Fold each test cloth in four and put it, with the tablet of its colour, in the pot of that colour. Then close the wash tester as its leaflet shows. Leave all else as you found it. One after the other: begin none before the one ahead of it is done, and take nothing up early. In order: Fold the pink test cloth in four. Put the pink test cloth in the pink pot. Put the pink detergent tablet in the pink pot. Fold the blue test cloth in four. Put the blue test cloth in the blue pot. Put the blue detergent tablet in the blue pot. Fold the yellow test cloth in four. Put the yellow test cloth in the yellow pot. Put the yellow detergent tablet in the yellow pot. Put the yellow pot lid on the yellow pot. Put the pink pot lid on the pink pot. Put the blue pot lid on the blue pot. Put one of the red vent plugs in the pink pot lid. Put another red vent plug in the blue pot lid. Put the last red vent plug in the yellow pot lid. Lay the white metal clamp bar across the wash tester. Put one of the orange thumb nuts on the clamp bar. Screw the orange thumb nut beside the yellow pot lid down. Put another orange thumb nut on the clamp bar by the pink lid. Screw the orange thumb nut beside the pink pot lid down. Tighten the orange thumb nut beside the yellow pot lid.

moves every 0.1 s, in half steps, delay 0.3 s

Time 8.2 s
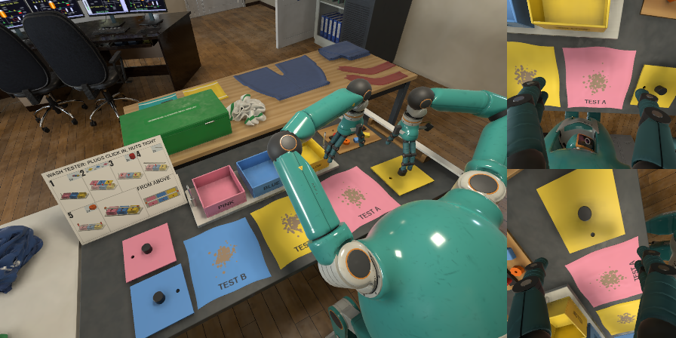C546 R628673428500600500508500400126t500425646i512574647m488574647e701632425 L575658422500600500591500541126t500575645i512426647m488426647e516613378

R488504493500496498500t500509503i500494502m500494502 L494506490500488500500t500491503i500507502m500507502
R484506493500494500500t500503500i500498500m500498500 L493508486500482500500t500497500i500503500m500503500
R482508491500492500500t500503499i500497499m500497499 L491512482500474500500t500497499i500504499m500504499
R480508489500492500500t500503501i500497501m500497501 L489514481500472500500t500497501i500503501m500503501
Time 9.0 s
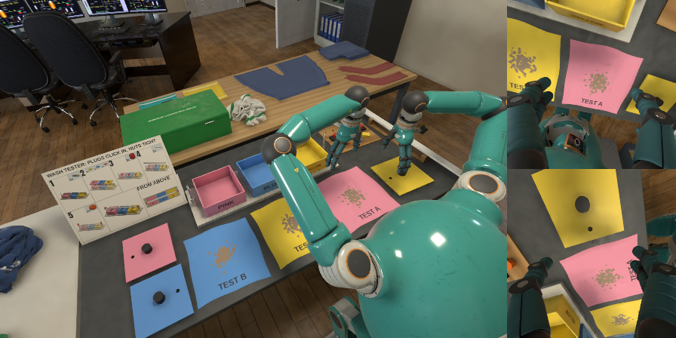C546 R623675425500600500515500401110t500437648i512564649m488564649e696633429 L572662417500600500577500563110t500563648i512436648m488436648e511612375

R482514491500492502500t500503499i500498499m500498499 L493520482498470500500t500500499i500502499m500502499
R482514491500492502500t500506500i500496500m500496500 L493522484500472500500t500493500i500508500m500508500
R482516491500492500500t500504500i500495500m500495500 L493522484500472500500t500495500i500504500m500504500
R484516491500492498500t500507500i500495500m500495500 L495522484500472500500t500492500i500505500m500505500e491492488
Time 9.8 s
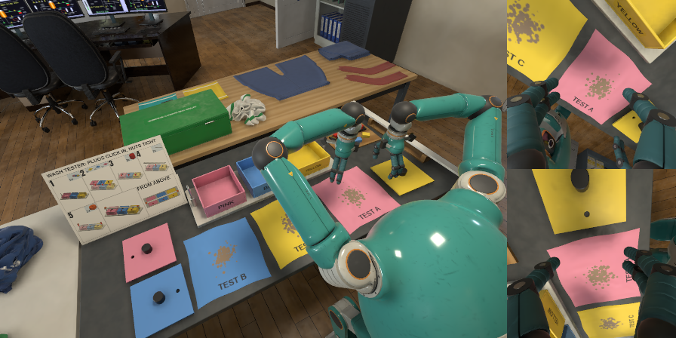C546 R615681421501600500527500404090t500447646i512553647m488553647e688634434 L569671409500600500542500591089t500553646i512446647m488446647e506611370

R488518493500492500500t500505500i500495500m500495500 L503526488500472498500t500495500i500505500m500505500
R490518494498494500500t500506500i500495500m500495500 L504526490500470498500t500494500i500505500m500505500
R490518494500494500500t500505500i500495500m500495500 L504528490500470500500t500495500i500505500m500505500
R488518495t500503500i500495500m500495500 L504530490500472500500t500497500i500505500m500505500
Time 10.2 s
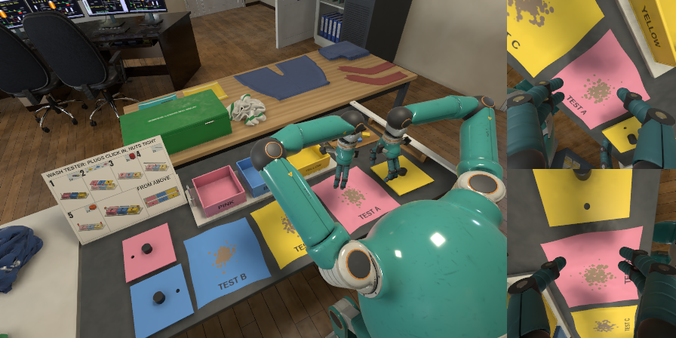C546 R612685420501600500533500405075t500455646i512547647m488547647e684636436 L569677407500600500521500598075t500545646i512453647m488453647e505611370

R490520496500496502500t500504500i500495500m500495500 L504532490500472500500t500496500i500505500m500505500
R490522496498496502500t500504500i500495500m500495500 L502534492498470500500t500496500i500505500m500505500
R492522496500496500500t500505500i500495500m500495500 L504534492498470500500t500495500i500505500m500505500
R492524496500496500500t500505500i500495500m500495500 L504536492500472500500t500495500i500505500m500505500e508498504
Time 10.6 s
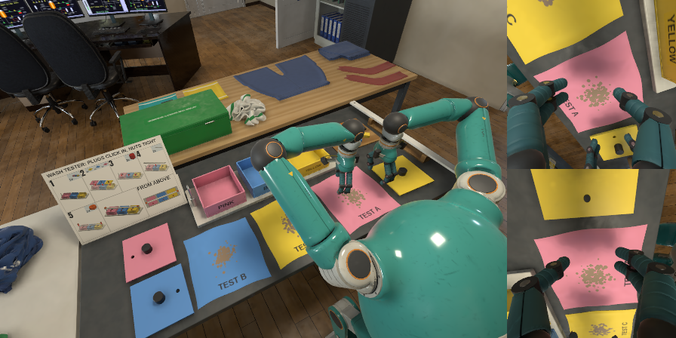C546 R610689418500600500536500407064t500460646i512541647m488541647e682637437 L570684405500600501499499600064t500541646i512459647m488459647e505612370

R492524496500496500500t500505500i500495500m500495500 L502538492500472500500t500495500i500505500m500505500
R492524496500496500500t500505500i500495500m500495500 L502538492500472500500t500495500i500505500m500505500
R494522496500496500500i500495500m500495500 L502536492500474500500i500505500m500505500
R496520496500496500500t500507498i500495499m500495499 L502530494500478500500t500497500i500505500m500505500
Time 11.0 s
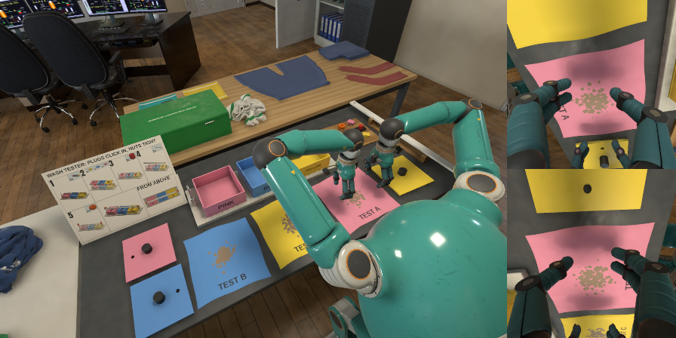C546 R608694417500600500539500408053t500466646i512535647m488535647e679640439 L571692403500600500476500597053t500535646i512464647m488464647e507612372

R498514498t500518495i500486497m500486497 L502520496500484500500t500491498i500507499m500507499
R498508500t500504499i500497499m500497499 L502512496500490500500t500499500i500503500m500503500
R498504500t500495502i500501501m500501501 L500506498
L500502500i500499500m500499500
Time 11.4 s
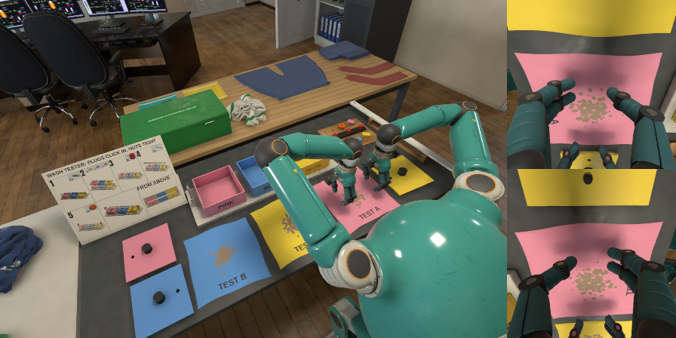C546 R607698417501600500541500409036t500475644i512528646m488528646e678642440 L572698402500600500460500592041t500529645i512470647m488470647e508613373

Ri500503501m500503501
Rt500498500
L500500500
R500504500 L500504500
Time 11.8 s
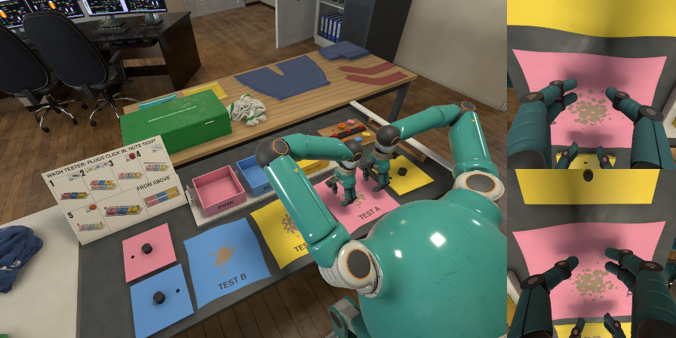C546 R607699417500600500541500409041t500470646i512529647m488529647e678643440 L572699402500600500459500591041t500530646i512471646m488471646e508614374

R500510500 L500510500
R502518500 L500518500
R502524498 L500524502
R502526498 L500526502
R500524500 L498524502
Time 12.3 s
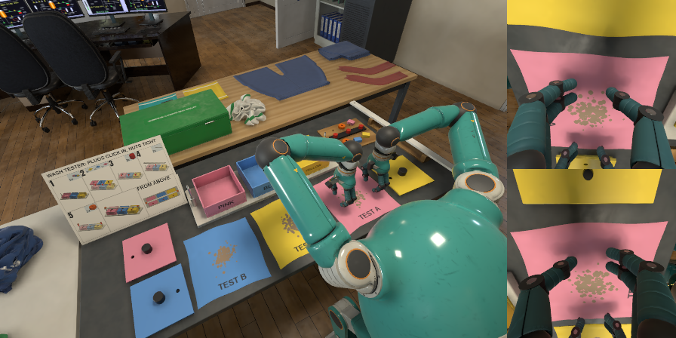C546 R607701417500600500541500409042t500470645i512529647m488529647e678644440 L572701402500600500459500591041t500530646i512471646m488471646e508615375

R500520500e500502500 L498518502
R500512500 L500512500
R500510498
L500506500
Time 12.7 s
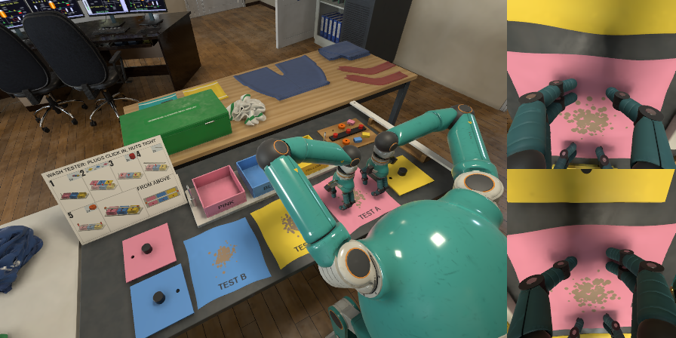C546 R607706417500600500541500409042t500471645i512529646m488529646e678646440 L571706402500600500459500591041t500530646i512471646m488471646e508617376

hold
Rt500499501
Li500499501
R500502500 Lm500499501
R500496500i500501501 L500504500
R498496504
R496496508
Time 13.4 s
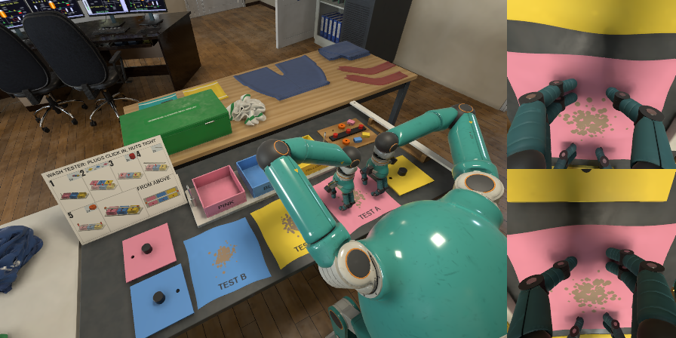C546 R607706417500600501541500409042t500470645i512529646m488529646e678645440 L571706402500600500459500591042t500530646i512471646m488471646e509617376

R498502506i500499500
R500508504
hold
R500506500
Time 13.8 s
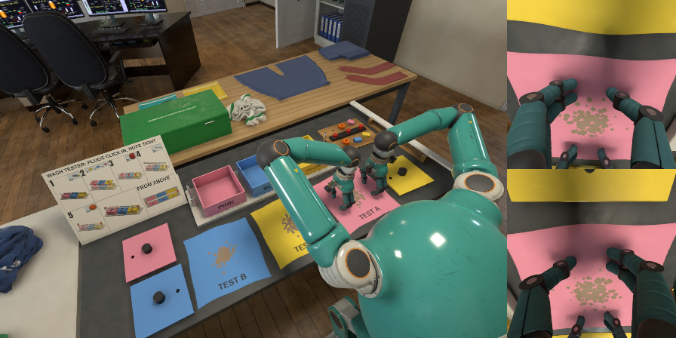C546 R606705418500600500541500409043t500469646i512530647m488529646e677645440 L571706402500600500459500591041t500530646i512471647m488471647e508617376

Rt500501500 Lt500499500i500501500m500501500
Rt500507498i500494499m500495499 Lt500493498i500505499m500505499
Rt500514496i500489497m500490498 Lt500487497i500510498m500510498
Rt500518495i500486497m500486497 Lt500484495i500512497m500512497
Rt500511497i500491498m500491498 Lt500491498i500508499
Rt500503500i500496500m500496500 Lt500497500m500504500
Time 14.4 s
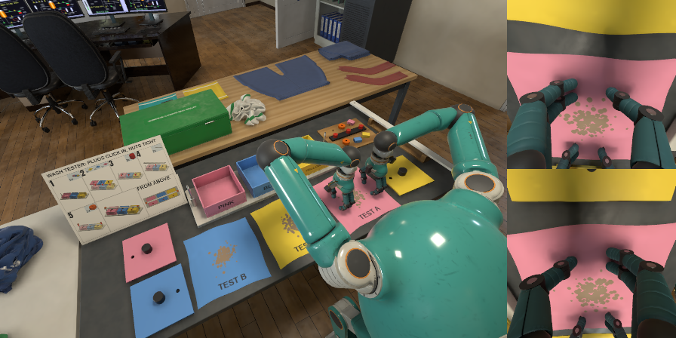C546 R606706418500600500541500409036t500473645i512527646m488527646e677646441 L572706402500600500459500591035t500527645i512474646m488474646e508617376

Rt500499502 Lt500501502i500501501
Rt500496502i500502501m500502501 Lt500504502i500498501m500498502
Rt500492503i500506502m500506502 Lt500507503i500494502m500494502
Rt500489503i500509502m500509502 Lt500509502i500492502m500491502
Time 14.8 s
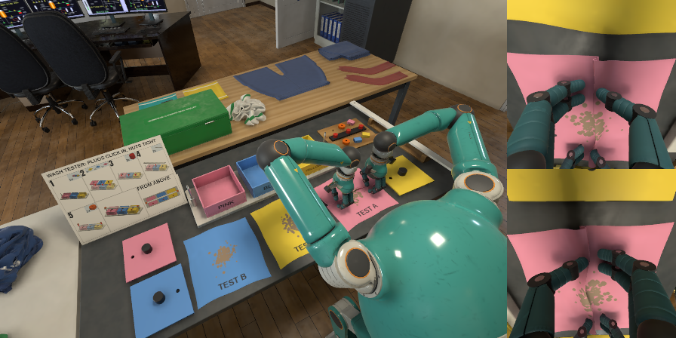C546 R606706418500600500541500409014t500485643i512516644m488517644e677646441 L572707402500600500459500591015t500516643i512483645m488484645e508618377

Rt500489503i500509502m500508502 Lt500509502i500492502
Rt500490502i500507501m500507501 Lt500508501i500493501m500492501
Rt500491501i500506501m500505501 Li500493501m500494501
Rm500504501 Lm500495501
Rt500497501i500502501m500502501 Li500498500m500498500
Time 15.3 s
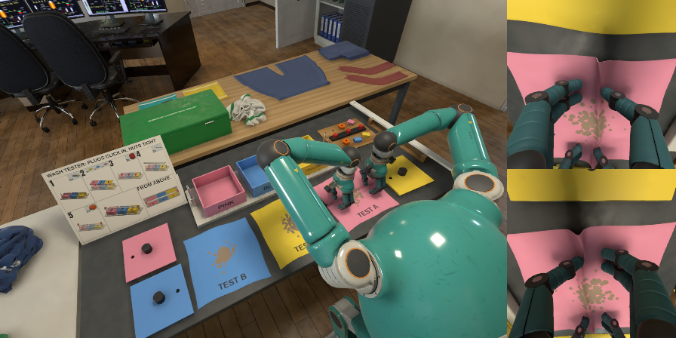C546 R606706418500600500541500409030t500477645i512524646m488524646e677646441 L572706402500600500459500591030t500525645i512478646m488477646e508617376

Rt500510498i500493499m500493499 Lt500490498i500507499m500506499
Rt500524492i500482495m500483495 Lt500479493i500516496m500515496
Rt500534484i500473490m500473490 Lt500470487i500523492m500523492
Rt500525488i500479492m500479492 Lt500479491i500519494m500519494
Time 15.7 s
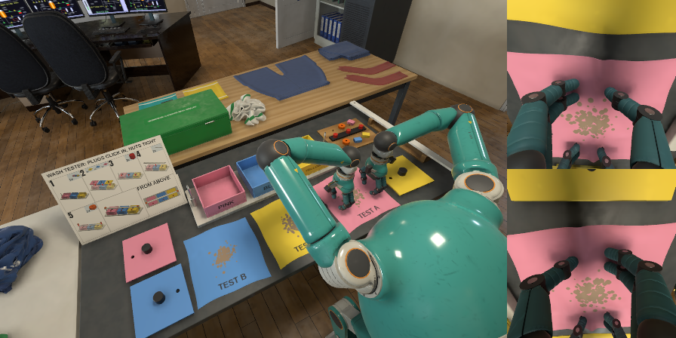C546 R606706418500600500541500409037t500472645i512527647m488526647e677646441 L572706402500600500459500591036t500528645i512474646m488474646e508617376

Rt500509498i500490498m500490498 Lt500516506i500488504m500489504
Rt500500503i500497501m500497501 Lt500524510i500483506
Rt500491506i500506504m500505503 Lt500526509
Rt500481508i500514505m500513504 Lt500515504i500493502m500493502
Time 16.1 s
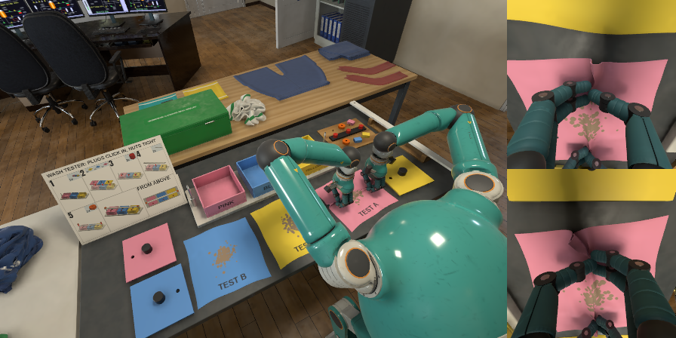C546 R606706418500600500541500409000t500500635i512505640m488506640e677646441 L571707402500600500459500591000t500502636i512494641m488494641e508618377

Rt500478508i500517505m500516504 Lt500511503i500496501
Rt500484505m500512503 Lt500508502
Rt500488503i500510502m500508502 Lt500497499i500502499m500502499
Rt500490503m500506502 Lt500488497i500507498m500507498
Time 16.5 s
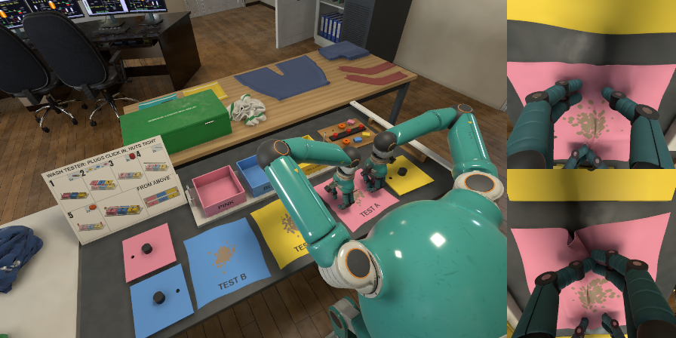C546 R606706418500600500541500409007t500489642i512512644m488513644e677646441 L572706402500600500459500591030t500526646i512478646m488478646e509617376

Rt500490502i500507501 Lt500482494i500512496m500511496
Rt500491502m500505501 Lt500481493i500513496m500513496
Ri500504501 Lt500490497i500508498m500508498
Rt500500501i500499500m500501500 Lt500498500i500503500m500503500
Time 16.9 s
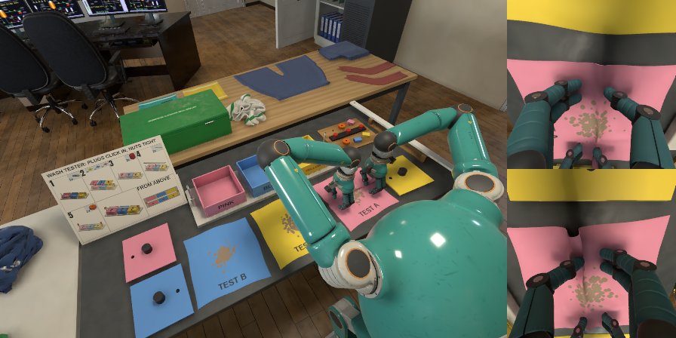C546 R606706418500600500541500409025t500479645i512521646m488521646e677646441 L571706402500600500459500591023t500521645i512481645m488481645e509617376

Rt500512496i500491497m500490497 Lt500504503i500498502m500497502
Rt500526489i500480493m500479493 Lt500509504i500493503m500493503
Rt500535481i500472488m500471488 Lt500512504i500490503m500490503
Rt500523489i500480493m500480492 Li500491503
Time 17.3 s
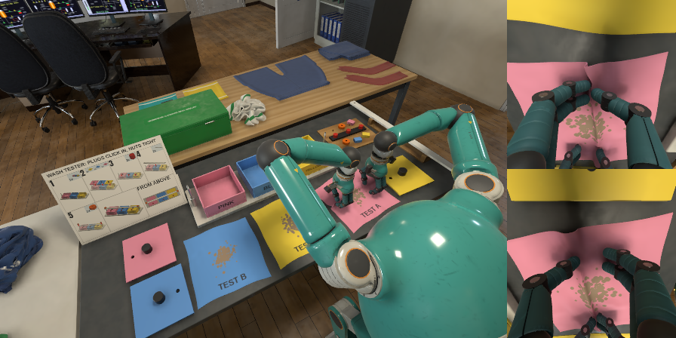C546 R606705418500600500541500409031t500475645i512524647m488523647e677646441 L571707402500600500459500591001t500509641i512490643m488490643e509618377

Rt500508497i500491498m500490497 Lt500508502i500492502m500493502
Rt500505499i500494499m500492498 Lt500504502i500496502m500496502
Rt500501501i500498500m500497500 Lt500502501i500498501m500498501
Rt500492504i500506502m500506502 Lt500494499i500505499m500504499
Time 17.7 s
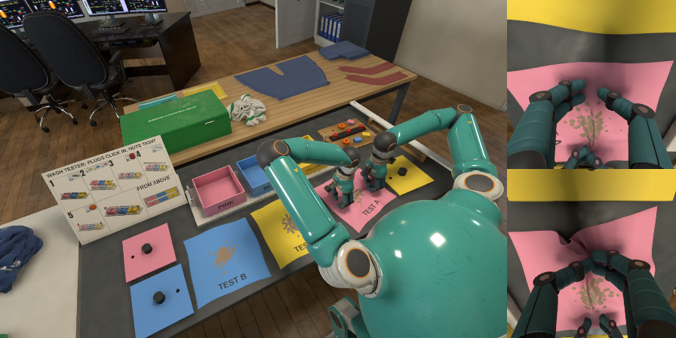C546 R606706418500600500541500409000t500497638i512507642m488506642e677646441 L572706402500600500459500591019t500519644i512483646m488482646e508617376

Rt500485506i500511504m500511503 Lt500488496i500510497m500509497
Rt500484506i500511504m500512503 Lt500488496m500509497
Rt500490504m500510503 Lt500495498i500505499m500505499
Rt500493502i500506502m500508502 Lt500500501i500501501m500501501
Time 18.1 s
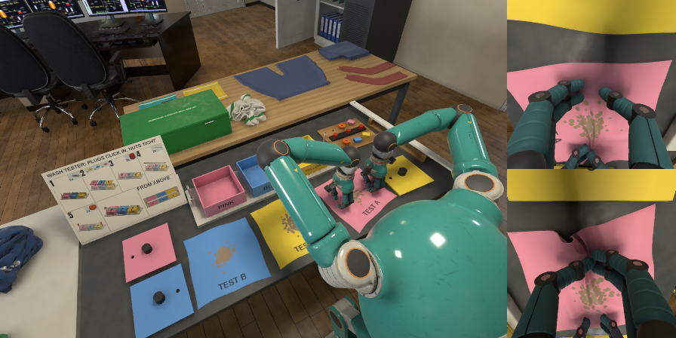C546 R606706418500600500541500409000t500492641i512510644m488509644e677646441 L571706402500600500459500591016t500517645i512484646m488483646e508617376

Rt500497501i500502501m500502501 Lt500503502i500499501m500499501
Rt500504499i500496499m500496499 Lt500504502i500498501m500498501
Rt500511496i500492497m500491497 Lt500505502i500495502m500495502
Rt500516493i500487495m500487495 Lt500507502i500493502m500494502
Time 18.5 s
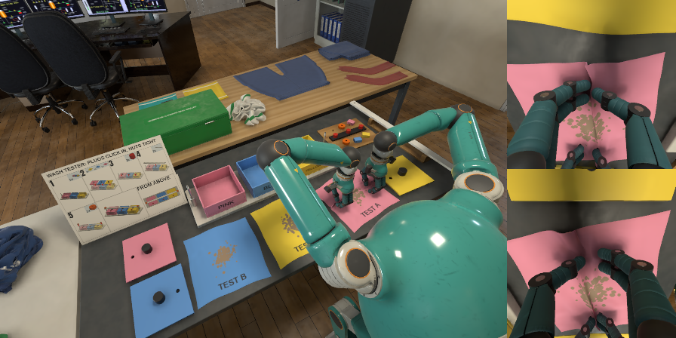C546 R606706418500600500541500409020t500481645i512518646m488519647e677646441 L571707402500600500459500591002t500510642i512490645m488490644e509617377

Rt500512495
Rt500503500i500496500m500496500 Lt500506502i500494502m500495502
Rt500498502i500500501m500500501 Lt500503501i500498501m500498501
Rt500497502i500501501m500501501 Lt500496499i500503499m500503499
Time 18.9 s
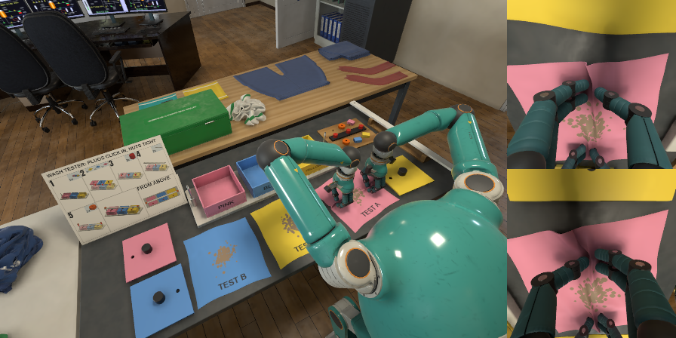C546 R606706418500600500541500409000t500494640i512508643m488509643e677646441 L572706402500600500459500591011t500515644i512487646m488486646e508617376

Rt500497502i500502501m500501501 Lt500488496i500509497m500509497
Rt500497502i500503502m500502502 Lt500484494i500512496m500512496
Rt500496502m500503502 Lt500489496m500509497
Lt500497499i500504499m500503499
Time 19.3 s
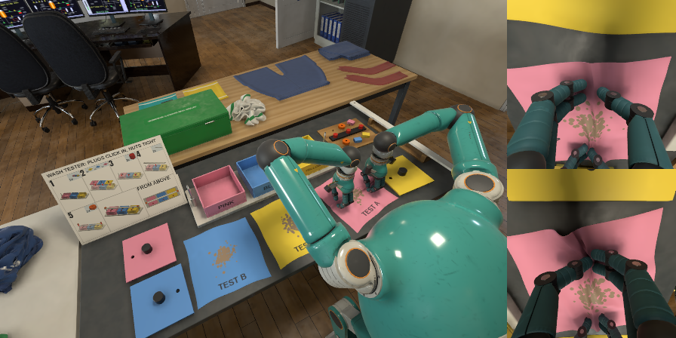C546 R606706418500600500541500409000t500492642i512508644m488508644e677646441 L571706402500600500459500591007t500513644i512488645m488488645e508617376

Ri500502501 Lt500499500i500502500m500502500
Rt500497501i500503501m500503501 Lt500502501i500499501m500499501
Rt500499501i500501501m500501501 Lt500504503i500497502m500497502
Rt500506498i500495499m500495499 Lt500498500i500502500m500502500
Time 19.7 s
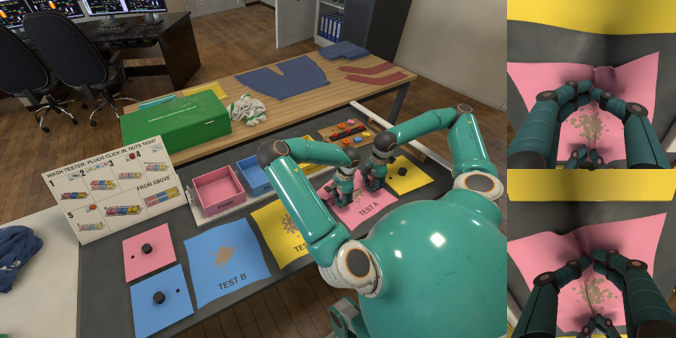C546 R606706418500600500541500409003t500490643i512509645m488510645e677646441 L571707402500600500459500591000t500507642i512493644m488492644e508618377

Rt500513494i500489496m500489496 Lt500492497i500506498m500506498
Rt500515493i500488495m500488495 Lt500494498i500505499m500505499
Rt500515492i500488494m500488494 Lt500492497i500507498m500506498
Rt500513493i500489495m500489495 Li500506498
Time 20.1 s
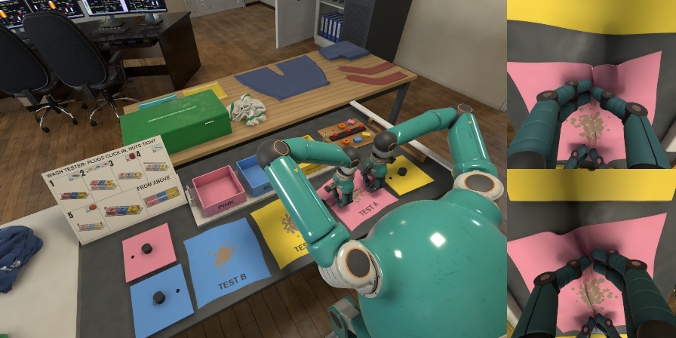C546 R606706418500600500541500409000t500494642i512506644m488507645e677646441 L571706402500600500459500591000t500507643i512493645m488493645e508617377

Rt500521487i500482491m500482491 Lt500483491i500513494m500513494
Rt500526482i500478487m500477487 Lt500473482i500522488m500522488
Rt500527481i500478487 Lt500470479i500524486m500525486
Rm500477487 Li500523486
Lt500471479
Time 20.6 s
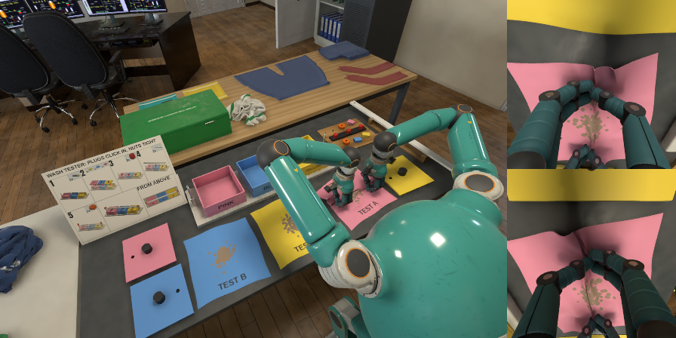C546 R606706418500600500541500409000t500495642i512504644m488505644e677646441 L571706402500600500459500591000t500505643i512496644m488493645e508617377

hold
Lm500525486
R500498500 L500498500
R500496500 L500494500
R500488500 L500488500
R500478500i500478487 L500480500
R500472502 L500472502
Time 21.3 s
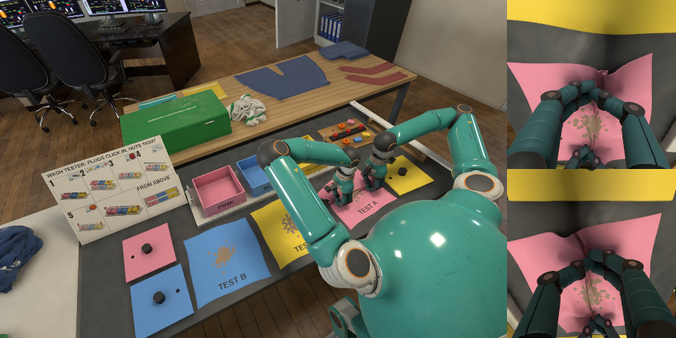C546 R606706418500600500541500409000t500496642i512504644m488505644e677646441 L571706402500600500459500591000t500505643i512497644m488493645e508617376

R500470502 L500470502e499480488
R500470500 L500470500
R500472498 L500472500
R500478500 L500478500
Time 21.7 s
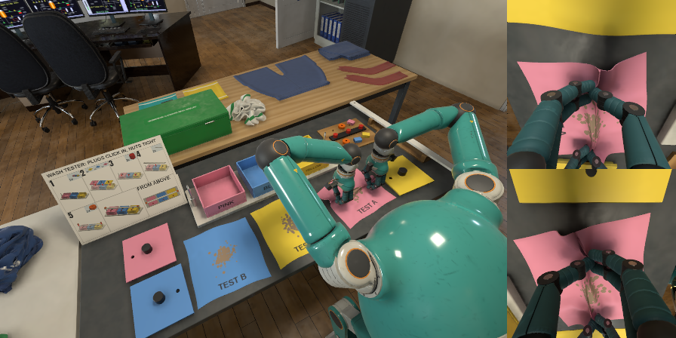C546 R606701418500600500541500409000t500496642i512504644m488505644e678643440 L571701402500600500459500591000t500505643i512497644m488494645e508614374

R500484502 L500484500
R500492502 L500492500
R500496500
hold
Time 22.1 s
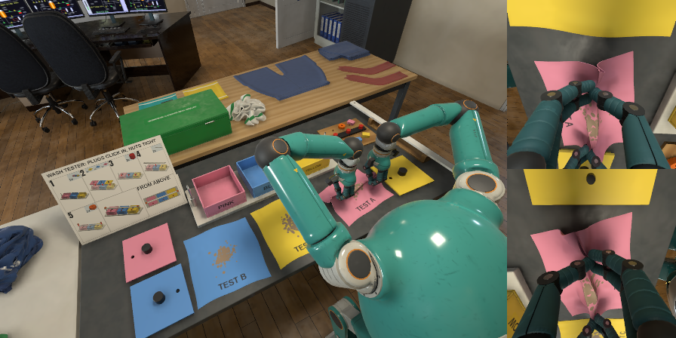C546 R606696418500600500541500409000t500496642i512504644m488505644e678641440 L571696402500600500459500591000t500505643i512497644m488494645e508612373

L500500500
hold
hold
hold
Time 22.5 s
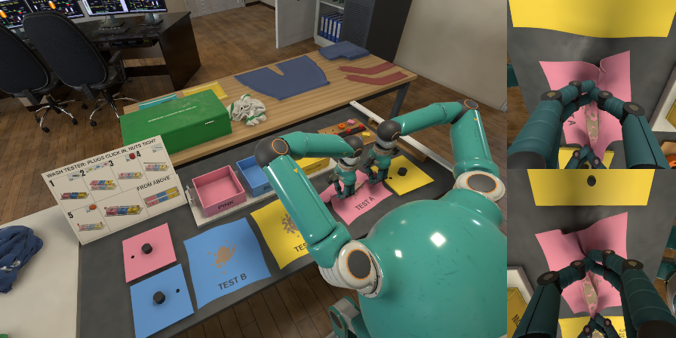C546 R606695418500600500541500409000t500496642i512504644m488505644e678640440 L571695402500600500459500591000t500505643i512497644m488494645e508612373

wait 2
R500496500 L500496500
R500490500 L500488500
R500480500 L500478500
R500470500 L498472500
R500464500 L498464500
R500460502 L500458500
R500458502 L500458500e494492490
